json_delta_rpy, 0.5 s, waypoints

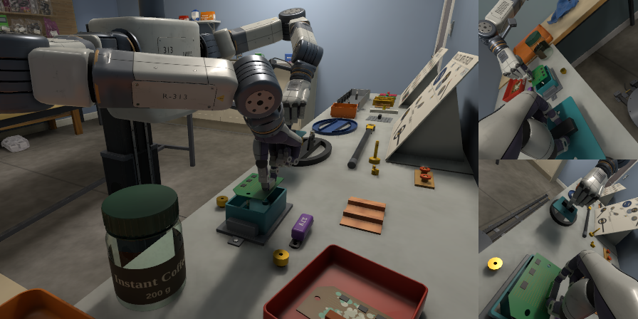R 496 -200 97, 1 0 -100, 0 100 0, 16, tips 15 25 124, 15 66 125, 7 45 63, -10 43 56, -22 42 51. L 429 79 124, 0 0 -100, 0 100 0, 9, tips 16 -30 124, 16 -63 125, 7 -45 62, -11 -43 56, -22 -41 51. Camera 708 -725 354, -44 82 -35, 88 47 -1

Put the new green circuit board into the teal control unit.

{"right": {"position": {"x": 0.0, "y": -1.6, "z": -5.9}, "rotation": {"roll": 0.0, "pitch": 0.1, "yaw": -0.2}, "grip": 0.00, "thumb": {"thumb_x": 1.0, "thumb_y": 13.9, "thumb_z": -3.5}, "index": {"index_x": 1.8, "index_y": -13.7, "index_z": -4.2}, "middle": {"middle_x": 0.0, "middle_y": 0.0, "middle_z": -0.1}, "ring": {"ring_x": -0.1, "ring_y": 0.2, "ring_z": -0.3}, "little": {"little_x": 0.5, "little_y": -0.4, "little_z": 0.6}}, "left": {"position": {"x": 0.4, "y": 0.2, "z": -0.2}, "grip": 0.00, "thumb": {"thumb_x": 0.6, "thumb_y": -10.1, "thumb_z": -2.9}, "index": {"index_x": 1.6, "index_y": 11.0, "index_z": -3.1}, "middle": {"middle_x": 0.0, "middle_y": -0.1, "middle_z": 0.0}, "ring": {"ring_x": 0.2, "ring_y": 0.6, "ring_z": 0.0}, "little": {"little_x": 0.5, "little_y": 0.0, "little_z": -0.1}}}
